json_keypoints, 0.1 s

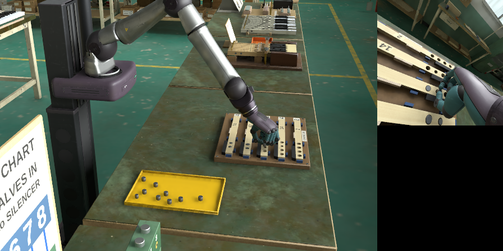R 691 -133 855, 0 0 -100, 98 -20 0, 1, tips 18 34 106, 19 55 108, 7 45 63, -10 42 56, -22 42 51. Base. Camera 697 -1621 1621, -17 89 -42, 98 18 0
{"arm": {"points": [691.1, -132.6, 975.5, 680.9, -130.6, 855.5, 701.2, -134.6, 855.5], "thumb": [17.7, 34.2, 106.4], "index": [18.6, 55.3, 108.5], "middle": [6.7, 44.6, 62.9], "ring": [-10.4, 41.9, 56.4], "little": [-21.8, 41.7, 51.3]}, "base": [0.0, 0.0, 0.000]}

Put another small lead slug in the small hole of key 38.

{"arm": {"points": [691.2, -132.7, 971.8, 681.4, -130.6, 851.8, 701.0, -134.5, 851.8], "thumb": [18.3, 39.6, 103.6], "index": [19.6, 48.6, 104.7], "middle": [6.7, 44.6, 62.8], "ring": [-10.6, 42.2, 56.2], "little": [-21.1, 40.8, 52.0]}}
